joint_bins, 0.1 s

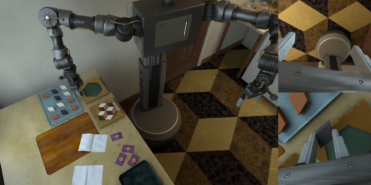R joints 59 119 -121 118 -31 -10 5, 46 -610 59, 0 0 -100, -96 27 0, 29. L joints 105 31 -114 90 -73 13 148, 571 272 205, 0 0 -100, 0 -100 0, 110. Torso joints 890. Base. Camera 947 -482 1108, -57 19 -80, 34 94 -2

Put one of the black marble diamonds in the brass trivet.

129 126 124 134 130 121 133 42 128 128 128 128 128 128 128 255 128 128 128 128
